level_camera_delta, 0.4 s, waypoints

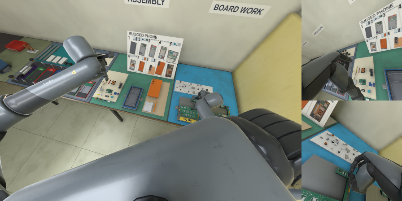R 348 645 350, 0 100 0, 40 0 92, 0, tips 17 37 107, 25 56 109, 6 44 75, -13 40 67. L -253 408 409, 0 100 0, 34 0 -94, 96, tips 17 13 122, 29 -106 123, 6 -107 125, -18 -107 121. Base. Camera 676, 0 88 48, 100 0 0

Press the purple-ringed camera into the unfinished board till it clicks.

R500502500t500505500i499494500m500500500r500500500 B500500500
